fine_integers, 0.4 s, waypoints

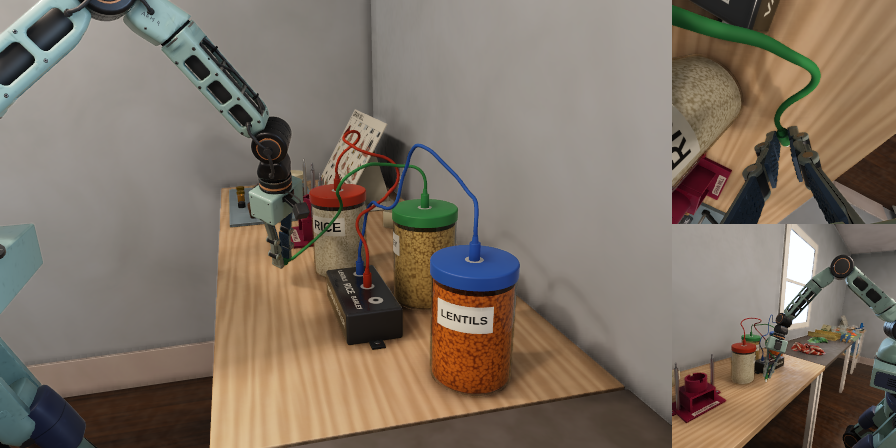R 539 237 68, 3 34 -94, -72 -64 -26, 14. Base. Camera 456 -828 487, 18 93 -32, 98 -20 -4
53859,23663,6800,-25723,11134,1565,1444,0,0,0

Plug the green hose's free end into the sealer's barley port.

56860,13522,11041,-26909,6441,-3293,0,11,13,0
